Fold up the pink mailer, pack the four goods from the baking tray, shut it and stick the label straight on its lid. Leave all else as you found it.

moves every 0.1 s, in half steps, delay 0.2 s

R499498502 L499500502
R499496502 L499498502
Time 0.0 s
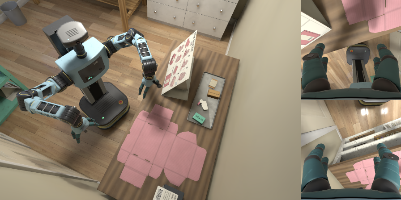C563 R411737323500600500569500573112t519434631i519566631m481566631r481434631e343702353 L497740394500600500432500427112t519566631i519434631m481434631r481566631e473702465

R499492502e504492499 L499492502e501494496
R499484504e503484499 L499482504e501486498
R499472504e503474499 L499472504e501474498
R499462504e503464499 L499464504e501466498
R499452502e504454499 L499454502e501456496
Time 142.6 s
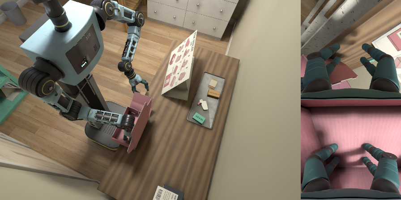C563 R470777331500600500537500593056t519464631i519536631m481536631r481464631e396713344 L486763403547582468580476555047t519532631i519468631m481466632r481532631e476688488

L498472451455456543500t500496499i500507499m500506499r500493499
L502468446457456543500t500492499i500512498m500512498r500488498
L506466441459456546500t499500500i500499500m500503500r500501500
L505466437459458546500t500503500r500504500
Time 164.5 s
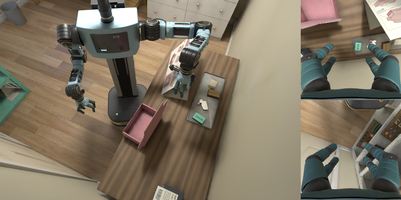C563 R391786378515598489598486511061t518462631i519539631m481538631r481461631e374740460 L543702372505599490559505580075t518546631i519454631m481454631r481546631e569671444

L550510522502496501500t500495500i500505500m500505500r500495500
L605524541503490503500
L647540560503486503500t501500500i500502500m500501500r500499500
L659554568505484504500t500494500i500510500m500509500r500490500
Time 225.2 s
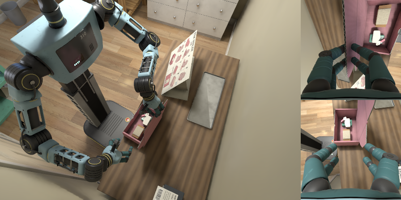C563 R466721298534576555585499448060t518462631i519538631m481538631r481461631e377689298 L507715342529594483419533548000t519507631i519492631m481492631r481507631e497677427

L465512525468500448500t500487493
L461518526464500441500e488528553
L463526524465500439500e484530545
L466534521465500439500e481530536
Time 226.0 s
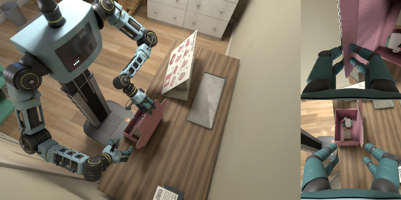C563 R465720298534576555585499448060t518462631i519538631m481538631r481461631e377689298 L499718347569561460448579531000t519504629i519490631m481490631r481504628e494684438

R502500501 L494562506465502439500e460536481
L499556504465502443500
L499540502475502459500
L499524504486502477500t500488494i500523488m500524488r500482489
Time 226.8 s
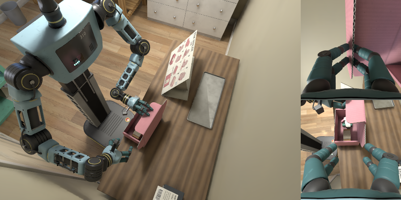C563 R465720298534577555585499448060t518462631i519538631m481538631r481461631e377689298 L497729348586503449497600501000t519504629i519490631m481490631r481504629e484693436

L506456500535500557500t500487493i500522489m500523489r500481488e542466528
L507452498536500559500t500490495i500517492m500517492r500485491e542464519
L507462498526502546500t500497499i500506498m500506498r500495498
L502478501t500501500i500499500m500499500r500501500
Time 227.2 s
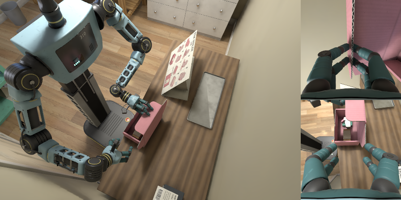C563 R465720298534576555585499448060t518462631i519538631m481538631r481461631e377689298 L498726348584523451481597512000t519504630i519491631m481491631r481504629e487690439

Lt500503500i500497500m500497500r500503500
L499496502501500503500t500505500i500495499m500495499r500505500
Lt500513500i500490499m500490499r500513500
Lt500511501i500491500m500489500r500512501
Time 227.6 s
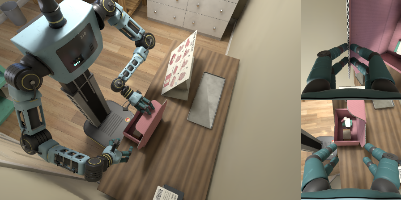C563 R466720298534576555585499448060t518462631i519538631m481538631r481461631e377689298 L498722348577544454462590523001t519506630i519488631m481488631r481506630e491687440

Lt500508501i500495500m500494500
L496496505t500505501r500506501
L483484514503500505500
L468470522505500510500
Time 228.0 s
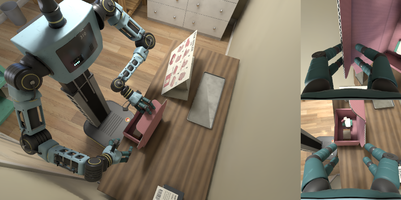C563 R466720298534576555585499448060t518462631i519538631m481538631r481461631e377689298 L498722347577544454462590523022t519517630i519479631m481478631r481517630e491687440

L456458528509500513500t500501500
L453456529509500513500
L464466522507500511500
hold
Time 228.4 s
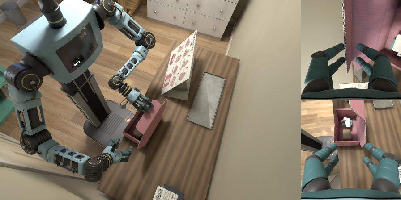C563 R466720298534576555585499448060t518462631i519538631m481538631r481461631e377689298 L495718350575549455458587525025t519520631i519479631m481478631r481520631e491687441

hold
hold
hold
hold
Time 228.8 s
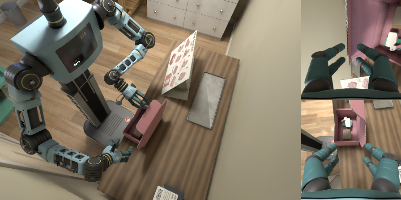C563 R466720298534576555585499448060t518462631i519538631m481538631r481461631e377689298 L490715353572554456454584528025t519521631i519479631m481478631r481521631e491687441

hold
L501498504
hold
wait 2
R511502504t500506500i500494500m500494500r500506500 L531464509498506527500t500501500i500499500r500502500e531468535
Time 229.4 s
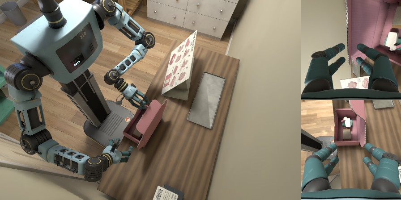C563 R466720298534576555585499448060t518462631i519538631m481538631r481461631e377689298 L490714353572554457454584528025t519521631i519479631m481478631r481521631e491687442

R524504503t500512500i500488500m500488500r500512500 L564432516495514555500e551438570
R536508505t500512500i500488500m500488500r500512500 L605422520495520578500r500501500e561412601
R542508507499500502500t500511500i500488500m500488500r500512500 L627438523494524586500
R542508507t500508498i500489498m500489498r500511498 L634480535492524587500
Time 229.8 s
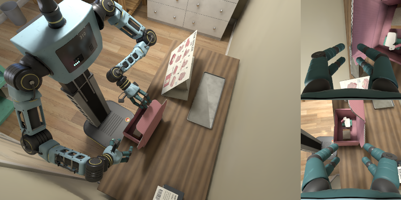C563 R467721298534576555586499448050t518467632i519534631m481534631r481466631e379689298 L494711353565561455446579529026t519522631i519479631m481478631r481522631e494683446

R541508504t500503500i500496500m500496500r500504500 L626520554489522589500
R539508504500502500500t500508498i500490497m500489497r500511497 L605556572489520591500
R537508503t500499501i500501501m500501501r500500501 L587578585487520588500
R534508504 L566586585488518580500
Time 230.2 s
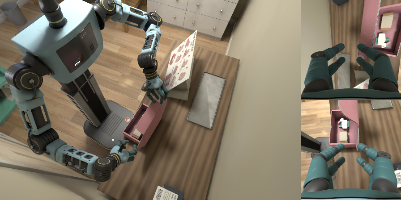C563 R474723298533577555586500448027t518479631i519521630m481521631r481478630e385689298 L513708358524582449420546537027t519522631i519478631m481478631r481522631e500671462

R530506503500502500500t500496501r500496501 L549582578489514570500
R520504502m500502500 L528556553492510548500
hold
hold
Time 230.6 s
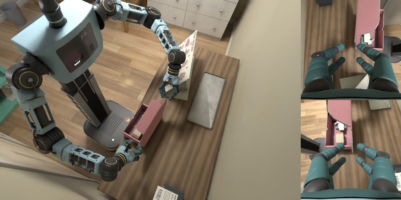C563 R480724299533577555585500448027t518478631i519521631m481521631r481479631e391689298 L524721371480580444411508545027t519522631i519478631m481478631r481522631e498670468

hold
R496498501500500500500 L496500501
hold
Le496510492
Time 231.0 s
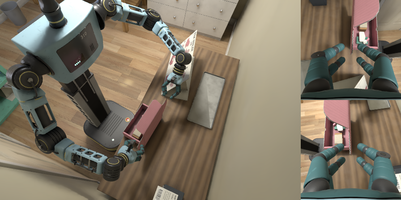C563 R481724299534577555585500447028t518478631i519522631m481522631r481478631e392689299 L526724374469576443412499547027t519522631i519478631m481478631r481522631e498671467

Le487528488
L498498499e474548482
Le466560475
Le462564467
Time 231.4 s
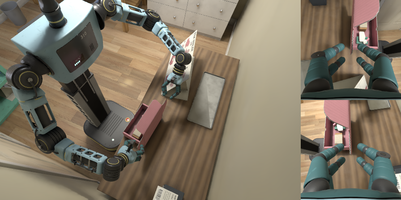C563 R481724299533577555585501447028t518478631i519522631m481522631r481478631e392689299 L526724374469576443412499547027t519522631i519478631m481478631r481522631e497673467

Le460564460
Le461558458
hold
hold
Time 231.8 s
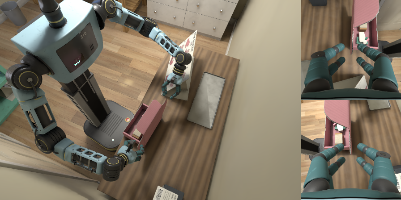C563 R481724299533577555585501447028t518478631i519522631m481522631r481478631e392689299 L526724374469576443412500547027t519522631i519478631m481478631r481522631e492682463

L497500501
hold
hold
R505520516499500497500t500501500i500499500m500499500r500501500 L487520488499500497500t500498499i500503499m500503499r500497499
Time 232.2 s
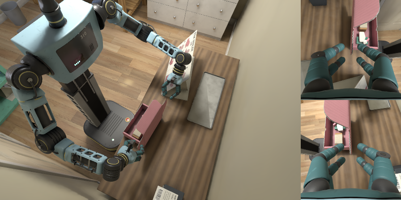C563 R481724299533577555585501447028t518478631i519522631m481522631r481478631e392689299 L526724374469576443412499547027t519522631i519478631m481478631r481522631e488687459

R511540531497500495500 L475540471497500495500t500495499i500508498m500508498r500492498
R516558543496500492500 L464558460496500492500t500499500i500502500m500502500r500498500
R516560545494500492500t500506500i500495500m500496500r500504500 L465558458496500492500t500496499i500506499m500506499r500494499
R511544533i500495500m500496500r500504500 L472544468t500497501i500502501m500502501r500498501
Rt500506500i500495500m500496500r500504500 Lm500502501
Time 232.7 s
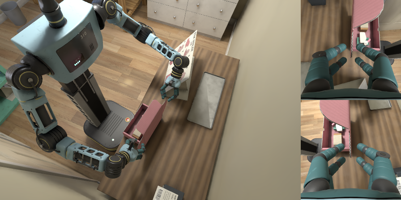C563 R483729302535576554585499448027t518479631i519521631m481521631r481479631e392691301 L523729370471576442412502547019t519519630i519483630m481483630r481517630e486689458

R500508508t500506500i500495500m500496500r500504500 L494506494499500497500t500497501i500502501m500502501r500498501
Rt500506500i500495500m500496500r500504500 Lt500495500i500503501m500503501r500497501
Rt500506500i500495500m500496500r500504500 L497498501t500495500i500504501m500504501r500496501
R497498501t500506500i500495500m500496500r500504500 Lt500495500i500504500m500504500r500495500
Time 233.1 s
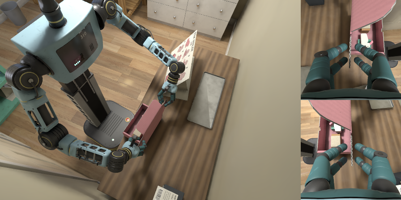C563 R485735306537577553585496448014t518486631i519516631m481517631r481483631e392693303 L520735366472576442412504547014t519515631i519485631m481485631r481515631e484691456

Rt500506500i500495500m500496500r500504500 Lt500495500i500505500m500505500r500495500
Ri500495500m500496500r500504500 Lt500495500i500506500m500506500r500494500
Rt500501499i500499499m500496500r500504500 Lt500495500i500505500m500501500r500495500
Ri500500499m500500501r500504500 Lt500498499i500503499m500503499r500498499
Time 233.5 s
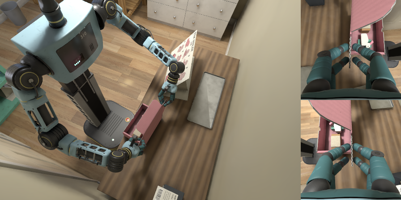C563 R485735306537577553585495448001t518493632i519510631m481512631r481488631e392693303 L520735366473576441412505547003t519509631i519489631m481489631r481510631e484691456

Rt500501499m500501500r500504500 Lt500493496i500511494m500512494r500490494
Rt500505498i500494498m500495498r500503498 Lt500488493i500520489m500521489r500482490
Rt500510495i500485493m500485493r500511494 Lt500485491i500523486m500524486r500478487
Rt500515492i500477488m500477488r500519489 Lt500486492m500522487r500479488
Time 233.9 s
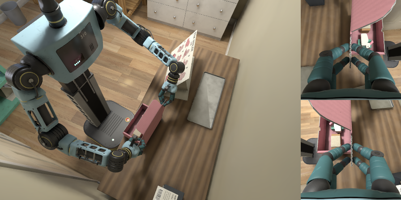C563 R485735306537577553585495448002t518493631i519511631m481511632r481492631e392693303 L520735366473576441412505547000t519507631i519492631m481491631r481507631e484691456

Rt500516492i500476487m500477488r500520489 Li500522487
R496498501502506501500m500479488 L497498503500494500500t500486493
R489498507505532504500r500519489 L487500507500472506500
R480500517510562507500 L479500508500444513500
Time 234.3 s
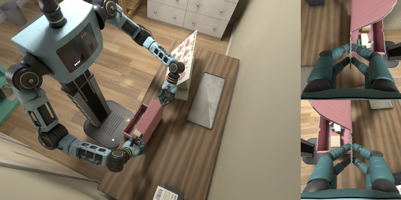C563 R485735306537577553585495448000t518495630i519508630m481508630r481494630e392693303 L520735366473576441412505547000t519506630i519493630m481493630r481506630e484691456

R473500527517588507500 L466500508498418518500
R472500535519602506500 L458502506496402520500e411536552
R474502542521608498500 L451504502490394518500e387542540
R481504547521610492500 L449506495485392516500e362548518
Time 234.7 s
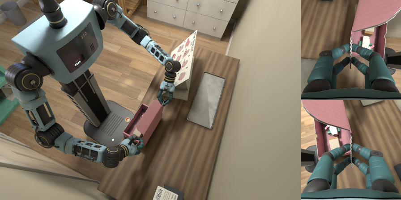C563 R483735308547576545569500427000t518495631i519508630m481508630r481495629e384696307 L518735367484576437403500525000t519506630i519493630m481492631r481506630e479693462

R485506548522610484500e428540660 L449508488477390512500e333550492
R489508549522610477500 L450510485470390508500e298546456
R491512550519610466500 L449512482460388500500e260528422
R487518548516604455500 L450518487455394490500
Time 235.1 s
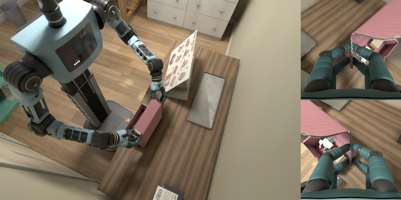C563 R480736314568572518516509402000t518494631i519507630m481508630r481495629e369703324 L512736367516572432406491468000t519506630i519493630m481493630r481506630e459700467

R471530546502572440500 L445532502448428471500
R453542542484534430500t500517491i500479489 L442544520448466452500
R445552535469502430500 L441554530454500440500i500519489m500521489
R447556530464484434500 L448558532461516436500
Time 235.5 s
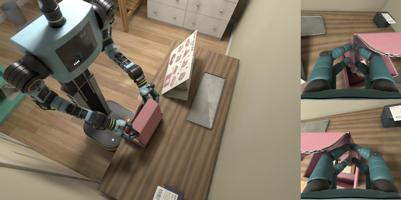C563 R478738321582555481465521408000t518493632i519507630m481508630r481494630e363702359 L505738365556555438437480425000t518508631i519494630m481493630r481506630e422703455

R454554519461478444500e472504401 L460556529471522439500
R463550512464478455500 L469552526479522445500t500487494i500515493m500516493r500484492
R475534507473484471500 L480536519488516463500t500496498i500505498m500506498r500494498
L488522513t500501500i500499500m500499500r500501500
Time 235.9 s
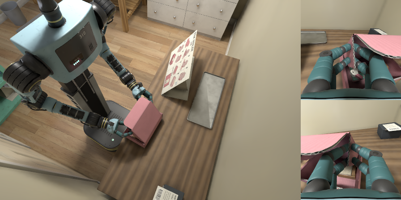C563 R471745325595518476473514405000t518494632i519507630m481508630r481494630e352700352 L497745369567519428429486431000t519508631i519494630m481493630r481507631e415699459

Lt500503500i500497500m500497500r500503500
Rm500480490 L497504503499502497500t500504500i500495500m500495500r500505500
Lt500508499i500491500m500491500r500509499
Lm500490500r500507500
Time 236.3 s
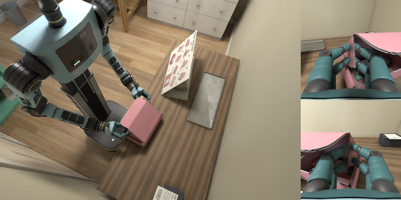C563 R468750326598504481481506402000t518494632i519507630m481508630r481494630e354701346 L495749371563504423423494437002t519510631i519492630m481490630r481509631e419701459

Lt500504500i500495501m500495501
L497500501m500499500
L481500513
L462500528
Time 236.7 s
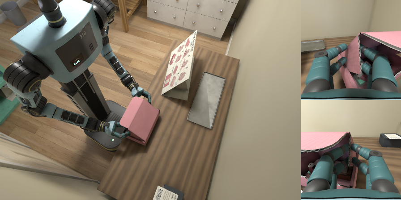C563 R468749326598504481481506402000t518494632i519507630m481508630r481494630e354701346 L494750372563504422423494437017t519517631i519484630m481481631r481516631e419701459

L448498540m500501500e457476522
L449494543t500506500i500493500m500495500r500507500e458474527
Rt501518490i500480489 L482464526511506499500t500518500i500481500m500483500r500519500
L519430506521514500500t500518500i500481500m500481500r500519500
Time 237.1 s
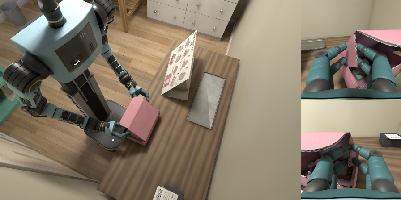C563 R468749326598504481481506402000t518494632i519507630m481508630r481494630e354701346 L490750375563504422423494437018t519518631i519483631m481482631r481516631e416699462

L549402490529520501500r500514500
L560390481533522502500m500493500
L565386474533522502500t500502500
Rt500518490i500478488m500483492 L564384470533520502500
